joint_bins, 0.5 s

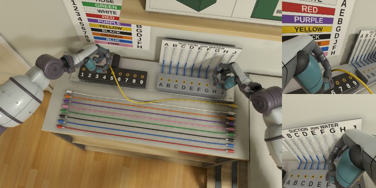R joints 120 53 -79 83 96 -44 47, 936 -235 161, 3 69 -72, 99 -10 -5, 0, tips 21 51 133, 29 66 136, 9 55 79. L joints 125 53 -89 81 118 -36 17, 927 214 159, -1 -67 -74, -98 15 -12, 0, tips 24 -48 134, 28 -63 136, 9 -56 78. Torso joints 291. Base. Camera 478 -9 1094, 34 6 -94, 16 -99 -1

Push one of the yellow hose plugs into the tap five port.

83 120 168 107 211 148 53 0 128 128 128 128 128 128 128 127 131 98 128 147 126 171 152 137 1 128 128 128 128 128 128 128 128 128 129 128 128 128
